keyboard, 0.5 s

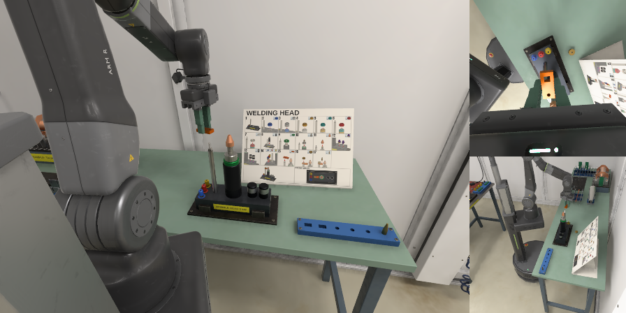R -106 221 621, 0 100 0, 52 0 85, 21. Base. Camera 504, -3 46 89, 100 6 0

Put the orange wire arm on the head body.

> d23 f22 s22 q17 x11
